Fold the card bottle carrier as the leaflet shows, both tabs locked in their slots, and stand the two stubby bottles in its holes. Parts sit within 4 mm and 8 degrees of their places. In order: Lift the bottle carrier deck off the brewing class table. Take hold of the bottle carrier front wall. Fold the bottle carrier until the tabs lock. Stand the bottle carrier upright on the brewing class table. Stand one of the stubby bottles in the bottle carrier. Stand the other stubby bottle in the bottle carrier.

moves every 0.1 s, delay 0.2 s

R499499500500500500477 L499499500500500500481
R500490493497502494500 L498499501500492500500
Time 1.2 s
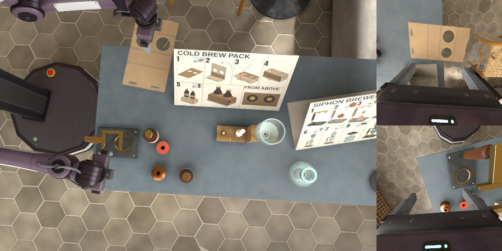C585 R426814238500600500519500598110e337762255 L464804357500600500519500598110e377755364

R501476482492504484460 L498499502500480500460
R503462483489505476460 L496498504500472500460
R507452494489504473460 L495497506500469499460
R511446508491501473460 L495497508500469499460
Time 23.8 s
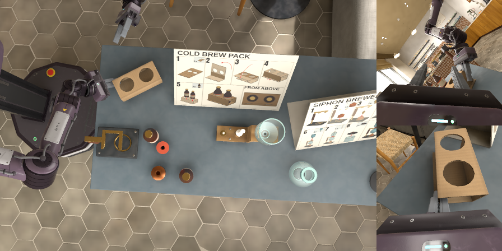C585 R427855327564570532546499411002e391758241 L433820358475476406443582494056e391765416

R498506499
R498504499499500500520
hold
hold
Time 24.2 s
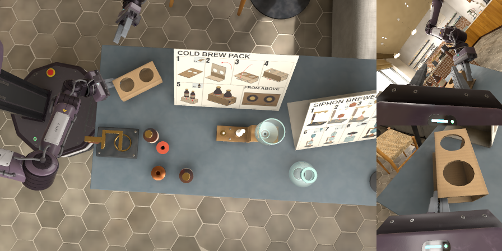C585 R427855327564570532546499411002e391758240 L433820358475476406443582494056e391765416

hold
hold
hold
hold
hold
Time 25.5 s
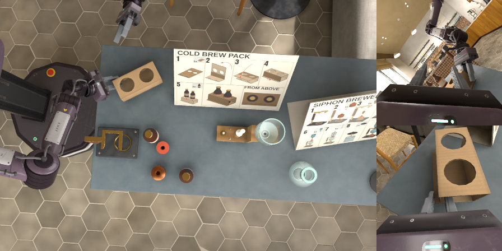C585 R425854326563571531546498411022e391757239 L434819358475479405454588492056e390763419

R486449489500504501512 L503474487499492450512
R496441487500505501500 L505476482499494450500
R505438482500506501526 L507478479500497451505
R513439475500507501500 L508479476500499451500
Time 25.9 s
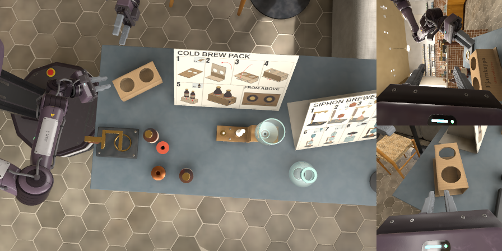C585 R419833321564571529542499409029e388752226 L435808352477496403528595490068e382753430

R519441467499508501518 L507480473500501451505
R523447460499509500500 L506482471501503451500
R526455455499509500514 L507483470501505451505
R529464452500508501500 L507485468501507451500e513483495
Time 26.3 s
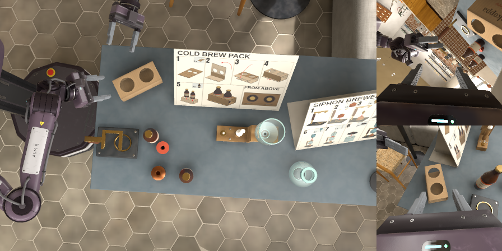C585 R427807308566572521532499405062e381753215 L439799341480514403586550489078e383744432

R532472449500508501513 L507487466502509451505
R534481447500508500500 L508489466502511452500
R534488447500508500500 L509492465502513453500
R535497447500508500500 L510495465503515453500
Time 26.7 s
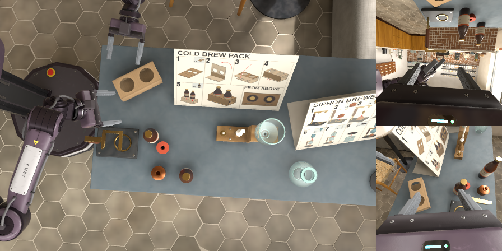C585 R442795286568572513520499402088e373746204 L443794326483530406595480476088e389738429

R535504448500508500500e483496486 L509497465504517453500
R535511448500508500500e487497490 L510499465504519454500
R535516448500508499500 L511502465504521455500
R534523450500508499500 L511506467505522456500
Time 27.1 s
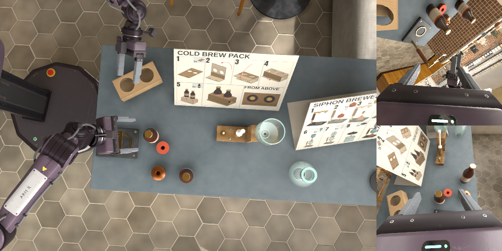C585 R458796263568573505508499400088e366743198 L448793311487546412550427454088e400731420

R533528452500509499500 L512508469505524457500
R530532459500509499500 L512512471505526459500e523481460
R526535466500509498500 L511515472506527460500
R519536477500508498500 L511518475507529460500
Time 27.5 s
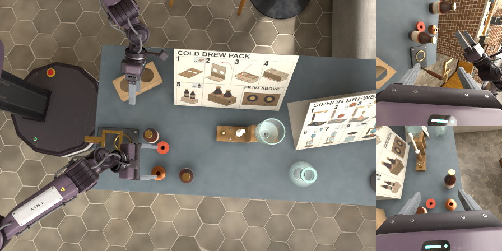C585 R473808242569572496495500400088e365747198 L454797297490560421478421442088e410724405

R512532487500507499500 L510522479507531462500
R505519496500505499500 L508525482508532463500e512499459
L507528486508533465500e510508462
R498499502 L504531490508534467500e508514466
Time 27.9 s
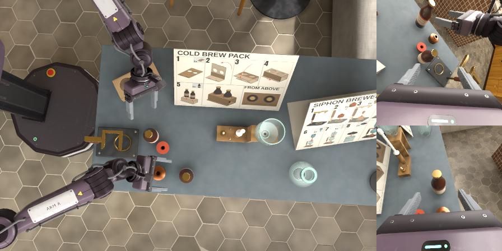C585 R480821235569571489485500401088e368752202 L459807287495574432417460462088e416719387

L503531494508532471500e506514471
L501520497505520483500e503509482
L500506500502507494500e501504491
hold
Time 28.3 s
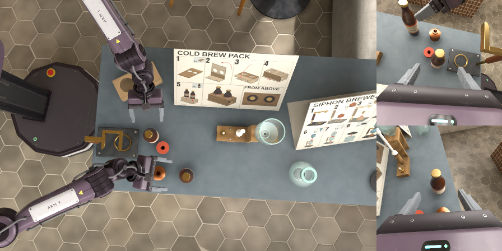C585 R480821235569571489484500401088e368752202 L461819283499582442400499501088e419723376

hold
hold
R499500501
R500500502
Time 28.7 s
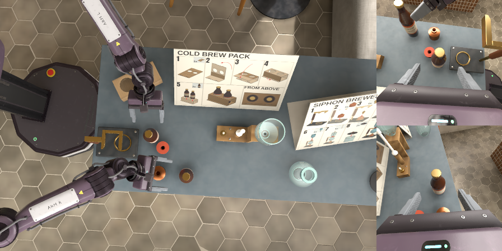C585 R480821235569571489484500401088e368752202 L461819283499582443400500502088e419723376

R500500503 L499499502
L499499503
hold
hold
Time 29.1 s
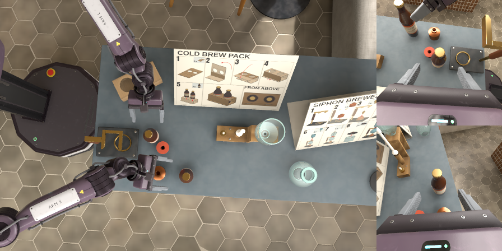C585 R480822235569571489484500401088e368752202 L461819283499582443400500501088e419723376

hold
L500514491
L500530481500499500492
L499537476
L499536475500500499480
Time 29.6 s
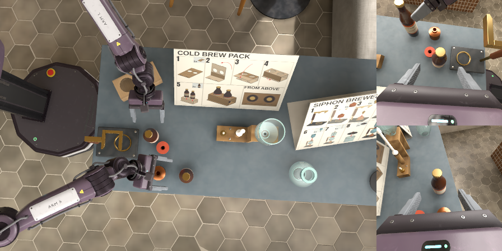C585 R480822236569571489484500401088e368752202 L462823281499582443400500501088e419728371

L498531478e495533472
L497523484e495529478
L498512493
hold
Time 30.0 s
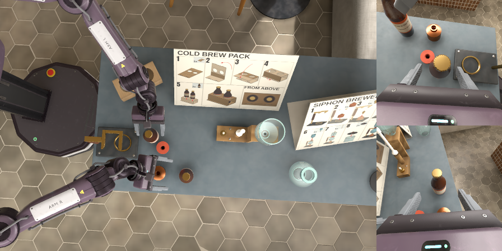C585 R480822235569571489484500401088e368752202 L462838270499582443400500501068e418741360

hold
L499499501500500500472
hold
hold
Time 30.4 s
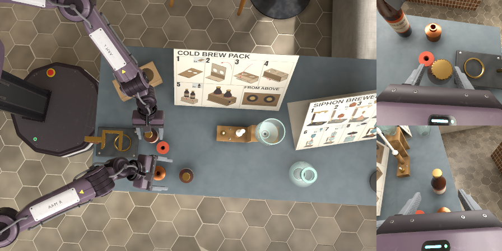C585 R480822235569571489484500401088e368752202 L462841269500582443400500501068e418742359

hold
hold
hold
hold
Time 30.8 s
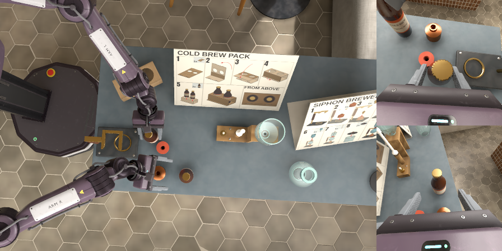C585 R480822235569571489484500401088e368752202 L462841269500582443400500501054e418742359

hold
hold
hold
R499498501
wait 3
L499493501
L498485502
L497472505
